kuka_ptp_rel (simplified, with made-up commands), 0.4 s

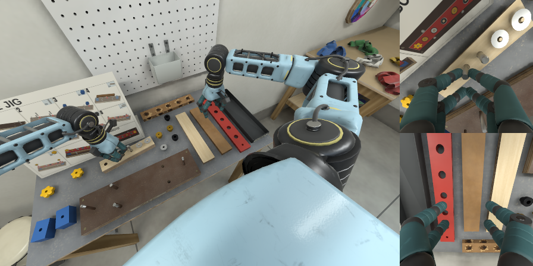R joints 63 82 -67 113 85 -88 -50, 412 -373 121, 0 0 -100, 16 99 0, 63, tips 19 -40 131, 19 40 131, -19 40 131, -19 -39 131. L joints 96 14 -116 77 -79 67 -80, 510 44 58, 0 0 -100, -77 -64 0, 6, tips 19 10 130, 19 -13 130, -19 -5 130, -19 5 130. Torso joints 688. Base. Camera 109 -48 577, 43 -37 -82, -64 -76 0

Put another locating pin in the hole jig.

R: GRIP(63.2)
L: PTP_REL {A1 0.94, A2 0.37, A3 0.49, A4 0.44, A5 0.53, A6 0.88, A7 -0.12}
L: GRIP(0.0)
L: SET_thumb({thumb_x 0.0, thumb_y 1.1, thumb_z 0.0})
L: SET_index({index_x 0.0, index_y -2.0, index_z 1.0})
L: SET_middle({middle_x 0.0, middle_y -3.1, middle_z 1.0})
L: SET_ring({ring_x 0.0, ring_y 3.0, ring_z 1.0})
